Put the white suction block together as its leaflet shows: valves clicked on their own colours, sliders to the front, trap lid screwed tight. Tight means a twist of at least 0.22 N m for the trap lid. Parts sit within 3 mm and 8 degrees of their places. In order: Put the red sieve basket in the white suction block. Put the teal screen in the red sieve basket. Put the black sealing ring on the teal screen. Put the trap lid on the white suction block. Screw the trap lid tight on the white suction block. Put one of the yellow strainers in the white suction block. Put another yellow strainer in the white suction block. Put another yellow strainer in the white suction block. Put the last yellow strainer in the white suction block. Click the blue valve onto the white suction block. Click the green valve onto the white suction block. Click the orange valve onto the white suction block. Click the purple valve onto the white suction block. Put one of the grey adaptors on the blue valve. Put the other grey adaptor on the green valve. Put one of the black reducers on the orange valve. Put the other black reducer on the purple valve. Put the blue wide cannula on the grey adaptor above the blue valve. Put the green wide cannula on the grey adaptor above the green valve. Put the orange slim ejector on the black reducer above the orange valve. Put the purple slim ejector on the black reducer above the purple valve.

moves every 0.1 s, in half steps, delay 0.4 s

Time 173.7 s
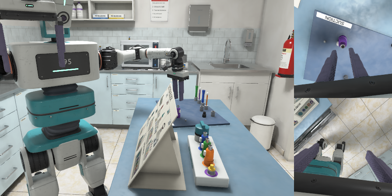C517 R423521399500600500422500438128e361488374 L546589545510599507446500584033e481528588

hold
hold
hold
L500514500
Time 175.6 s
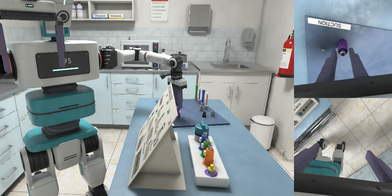C517 R423521399500600500422500438128e361488374 L546601545511599506456500590033e481529588

L500474500
L500466500
L500468500
L500476500
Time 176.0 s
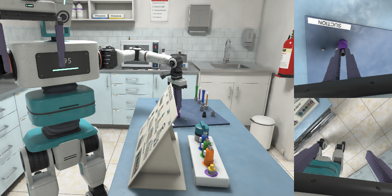C517 R423521399500600500422500438128e361488374 L546601545511599506456500590014e481529588

hold
hold
hold
L500476500
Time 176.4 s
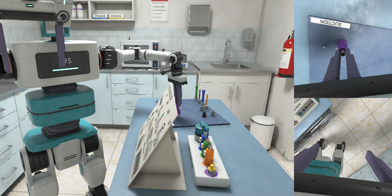C517 R423521399500600500422500438128e361488374 L547594545511599506456500590014e480528588

L499446499e504504499
L500422489500504500500e514504495
Re500502500 L502410476500512500500e526486490
L505424452501522501500e538472482
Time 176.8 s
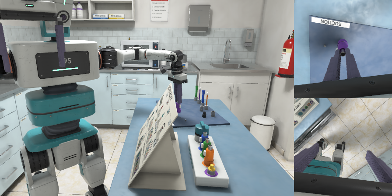C517 R423521399500600500422500438128e361488374 L546593545511599506456500590014e481528588

L504452431501532501500e552490474
L505476420500536500500e555504468
L506488418499536501500e552504468
L506496421499538501500e551500464
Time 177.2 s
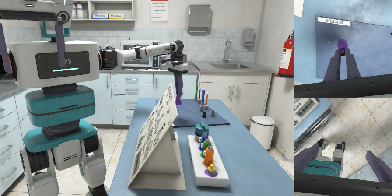C517 R423521399500600500422500438128e361488374 L547576541512599505461500592014e486525586

L507496420499538499500e548500464
L505496420499536499500
L505496420500536500500
L506496421500538500500
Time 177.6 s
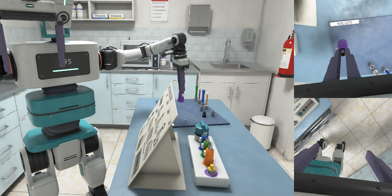C517 R423521399500600500422500438128e361488374 L548571524512599502487500599014e498526578

L506496421499538499500
L505496420497536500500
L505496420499536501500
L505496420500536500500
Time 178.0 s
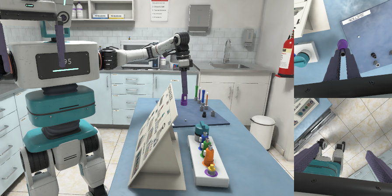C517 R423521399500600500422500438128e361488374 L549570506512599499516499599014e508526569

L505496420499538499500
L505496420499538499500
L506494421499536499500
L506496421499536499500e524494437
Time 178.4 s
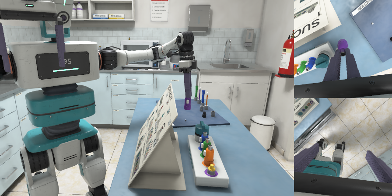C517 R423521399500600500422500438128e361488374 L550569489510599495543500590014e518526556

L503496421499536499500
L503496421499536499500
L503496421500538500500
L505494420500538500500
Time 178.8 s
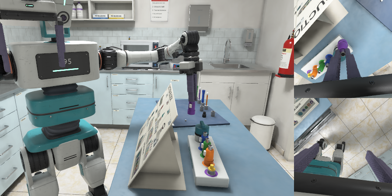C517 R423521399500600500422500438128e361488374 L552568471509599492567500574014e525526542

L506496421499536499500
L504496422499536499500
L503494421499536499500
L505494420499536499500
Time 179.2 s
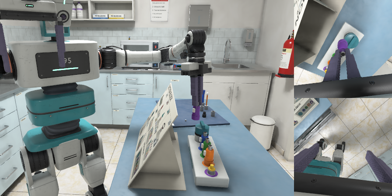C517 R423521399500600500422500438128e361488374 L553567453506599490585500552014e528526525

L505496420499538499500
L503496421499538499500
L504496422499536499500
L504500422499536499500
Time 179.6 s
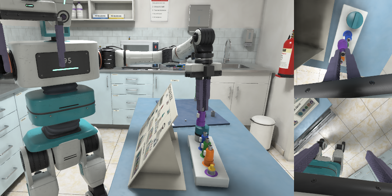C517 R423521399500600500422500438128e361488374 L554566436503599489596500527014e529524508

L504504422499536499500
L504518434499530499500
L503532448499524499500
L504538466499516499500
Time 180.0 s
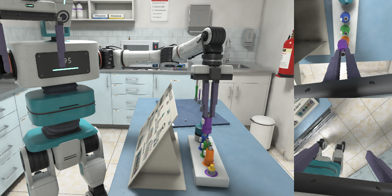C517 R423521399500600500422500438128e361488374 L555565419499599488600501499014e524521489

L504540480499510499500
L502542487
L502544493500502500500
L500544497
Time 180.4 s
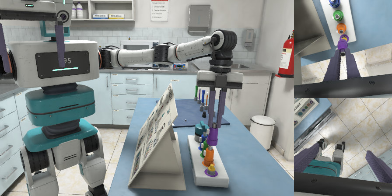C517 R423521399500600500422500438128e361488374 L555570405496599488597501477014e516519473

L499544499
L500540500499500499500
L501534501
L500520500500500500500
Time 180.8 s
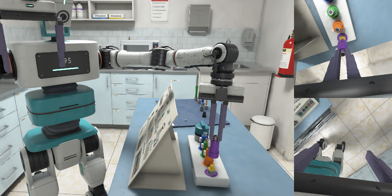C517 R423521399500600500422500438128e361488374 L556580403496599488596501474014e515524472

hold
hold
hold
L500500500500496500500
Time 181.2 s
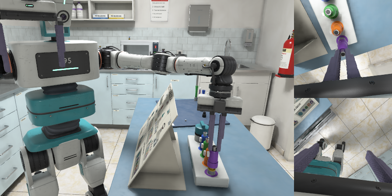C517 R423521399500600500422500438128e361488374 L556588403497599488596500474014e516528473

L500502500500494500500
L500502500500492500500
L500502500500492500500
L500504500
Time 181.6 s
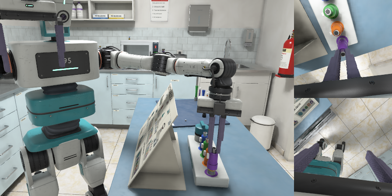C517 R423521399500600500422500438128e361488374 L555588403497599488597500474014e516528473

L500506500500498500500
L500506500
L500506500
L499506501
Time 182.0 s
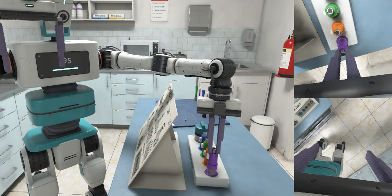C517 R423521399500600500422500438128e361488374 L555589403497599488598500479014e516529474

L499506501
hold
hold
L500502500
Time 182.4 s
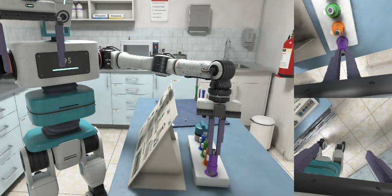C517 R423521399500600500422500438128e361488374 L555590403498599488598500480014e517529474

hold
hold
L499500501
L497500503
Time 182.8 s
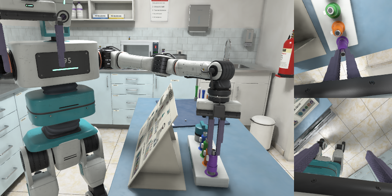C517 R423521399500600500422500438128e361488374 L555590403498599488598500480014e517529474

hold
L501502501
L501504499
hold
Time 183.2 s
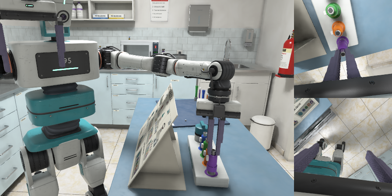C517 R423521399500600500422500438128e361488374 L555590403498599488598500480014e517529475

hold
hold
L503502500
L501502499
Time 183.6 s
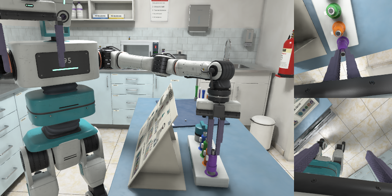C517 R422521399500600500422500438128e361488374 L555590403497599488598500480014e517529474

L503500497
L503500494
L502500496
L500502497
L500502500
hold
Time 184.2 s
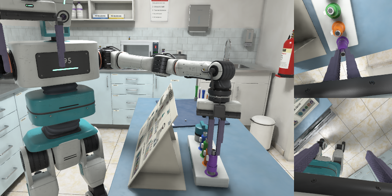C517 R423521399500600500422500438128e361488374 L555590403497599488598500480014e516529473

L500502500
hold
L500500500
L500502500
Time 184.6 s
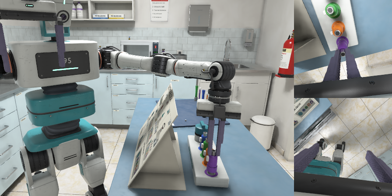C517 R423521399500600500422500438128e361488374 L555591403497599488598500480014e516529474

L500508500
L500514500
L500518500
L500522500
L500524500
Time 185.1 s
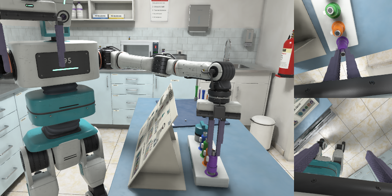C517 R423521399500600500422500438128e361488374 L555591403498599488598500480014e517530474

L501526501
L501522501
hold
hold
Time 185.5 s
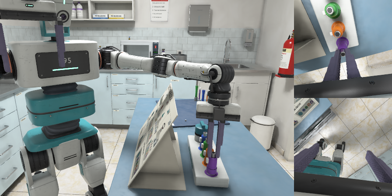C517 R422521399500600500422500438128e361488374 L555593403498599488598499480014e517531474

L500510500
L500502500
L500498500
L499496501
L499494501
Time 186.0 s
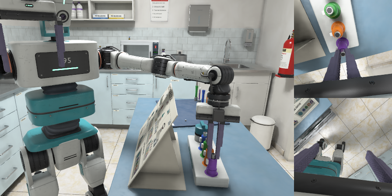C517 R422521399500600500422500438128e361488374 L555594403498599487598500480014e517531475

hold
hold
L500494500500500500514
L500494500500500500509
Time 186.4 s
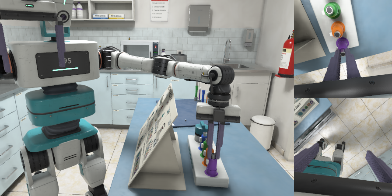C517 R423521399500600500422500438128e361488374 L555594403498599488598500480014e517531475

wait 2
L500500503
hold
L500490503
L501464504
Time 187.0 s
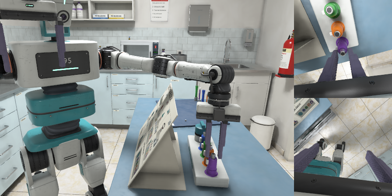C517 R422521399500600500422500438128e361488374 L555592403498599487598500480022e517530475

L516452520
L536458551503500500500
L554472576506500500518
L560492586506502500500
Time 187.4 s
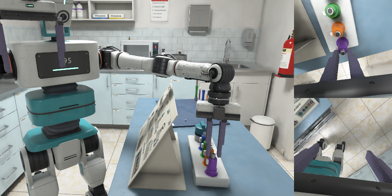C517 R423521399500600500422500438128e361488374 L556589403498599487598500480023e517529475

L559506590504502499500
L553510595504500499500
L546510599506500500500
L539510601506500500500
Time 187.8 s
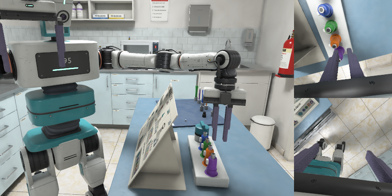C517 R423521399500600500422500438128e361488374 L566583418498600490598500479023e522526483

L533512603506500497500
L528512604506500497500
L524510606506500500500
L521510606506502500500
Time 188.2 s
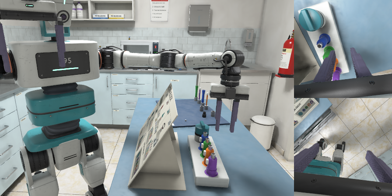C517 R423521399500600500422500438128e361488374 L576585439498600494598500479041e527528499

L520510607504502499500
L517510607504500499500
L513512608506500500500
L511510607506500500500
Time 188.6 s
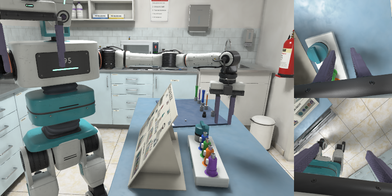C517 R423521399500600500422500438128e361488374 L582588463500600498598500478041e529529517

L510510608506500500500
L507510608506500500500
L507510608504500499500
L507510608504500499500
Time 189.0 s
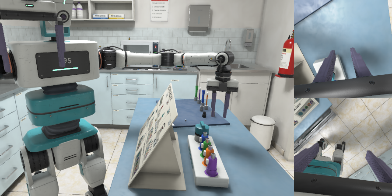C517 R423521399500600500422500438128e361488374 L585590486501600501598500478041e527530534

L504510608506500500500
L504512608506502500500
L506510609504502499500
L506510609504500499500
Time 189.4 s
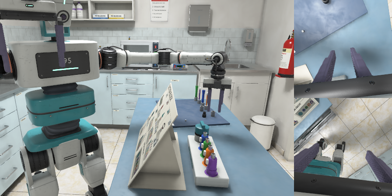C517 R423521399500600500422500438128e361488374 L586592510502600504598499478041e522529548

L504510608504500499500
L504510608506500500500
L506510609507500499500e482500525
L506512606506500497500e485500522
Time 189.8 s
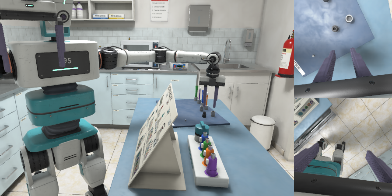C517 R423521399500600500422500438128e361488374 L587594534502600507597500477041e516527558

L505514596504500499500e489498518
L504514581504500499500e495498510
L503520557e497502503
L503528535
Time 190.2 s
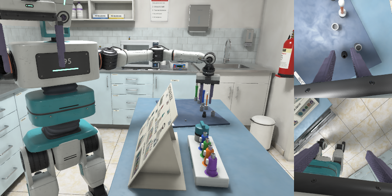C517 R423521399500600500422500438128e361488374 L588597558503599511597500477041e512527564

L502524517
L501512504
L500502500
hold
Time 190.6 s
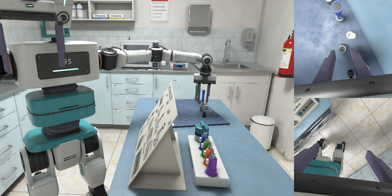C517 R423521399500600500422500438128e361488374 L589602571503599513597500477041e512527565

hold
L499518499
L499534499
L499540499
L500536500
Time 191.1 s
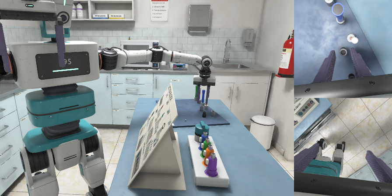C517 R423521399500600500422500438128e361488374 L589603572503599513597500477041e512527565

L500524500
L500514500
L500506500
hold
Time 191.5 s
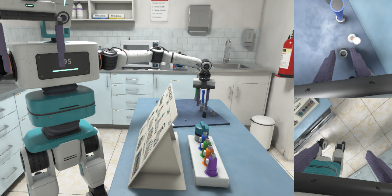C517 R423521399500600500422500438128e361488374 L588610572503599513597500477041e513528563

hold
L500500500500500500460
hold
hold
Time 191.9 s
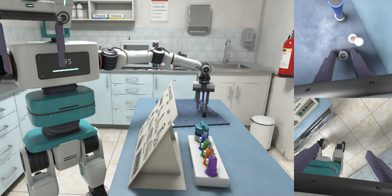C517 R423521399500600500422500438128e361488374 L588613572503599513597500477041e513528563

hold
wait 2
L500492500
L500476500
L500466500
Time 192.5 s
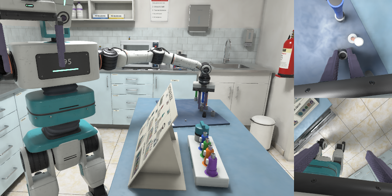C517 R423521399500600500422500438128e361488374 L588613572503599513597500477022e513528563

L500466500
L500476500
hold
hold
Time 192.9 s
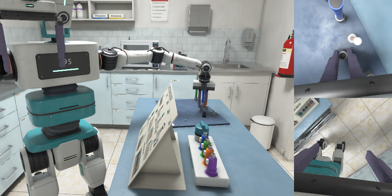C517 R423521399500600500422500438128e361488374 L588608572503599513597500477022e512528564

hold
L495486483
L492472461
L486466434
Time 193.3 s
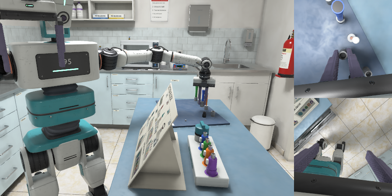C517 R423521399500600500422500438128e361488374 L588605572503599513597500477022e512527565

L479470413
L476472400
L474474399
L474474399
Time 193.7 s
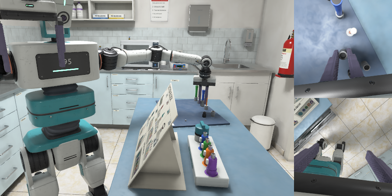C517 R423521399500600500422500438128e361488374 L587600564504599513597500477022e510526566

L476474397
L477474399
L477474399
L476474397
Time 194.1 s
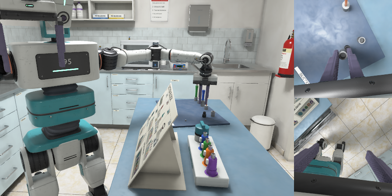C517 R423521399500600500422500438128e361488374 L581594542504599514597499477022e511526565

L476474397e530506456
Re497498500 L477474399e529500449
L477474399
L477474399
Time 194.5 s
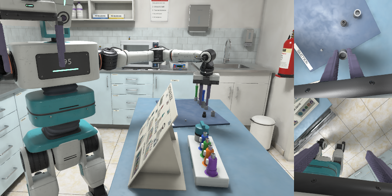C517 R423521399500600500422500438128e361488374 L576588519504599513597500477022e517528558

L474476399
L474474399
L477472399
L477474399
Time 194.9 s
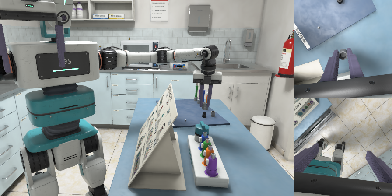C517 R423521399500600500422500438128e361488374 L571583497503599513597500477022e523528546

Re500500500 L477474399e512486416
L476476397e506472415
L476478400e502462417
L478488409e497472421
